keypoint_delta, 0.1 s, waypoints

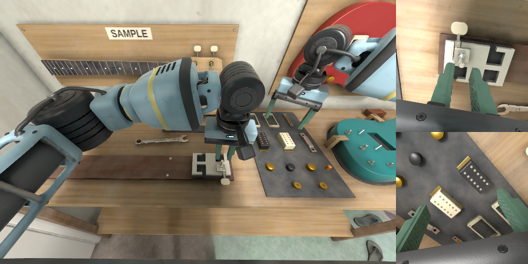R 279 296 341, 0 100 -1, -85 0 53, 90. L 73 331 227, 0 100 1, -99 0 11, 21. Base. Camera 1295, 0 72 69, 100 0 0

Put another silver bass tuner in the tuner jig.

R370550559500500523500500481 L387490530473497516499503484 B499500500
